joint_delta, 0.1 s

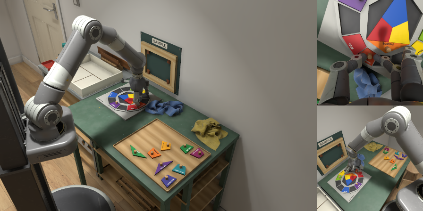R joints -29 39 1 98 -13 48 -40, 558 295 44, 2 2 -100, 53 85 3, 18, tips 0 -22 175, 30 102 174, 0 20 177, -30 98 174. Torso joints 721. Camera 187 -997 1009, 29 75 -60, 94 -35 2

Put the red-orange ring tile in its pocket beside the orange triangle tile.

R501488501501496513495503t500496501i500504497m500500500r500501500
